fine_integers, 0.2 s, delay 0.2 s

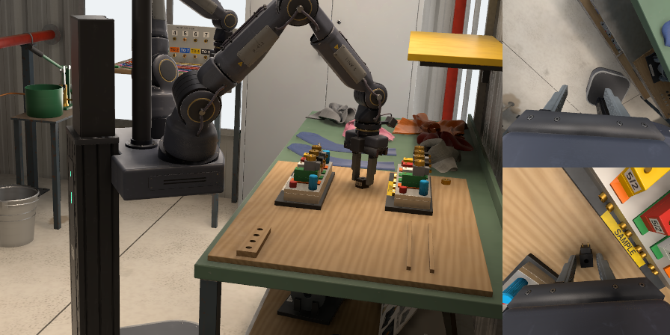R 487 -324 38, 0 0 -100, 32 -95 0, 38. L 336 359 168, 0 0 -100, 18 -98 0, 70. Base. Camera -491 -1883 562, 37 89 -27, 93 -38 4
48708,-32412,3754,-30996,-5040,48,3802,33637,35945,16819,-31250,-2829,47,6982,0,0,0

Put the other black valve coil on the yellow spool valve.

48658,-32433,3518,-30998,-5045,40,1902,33625,35931,16826,-31249,-2830,33,6982,3,-3,-4
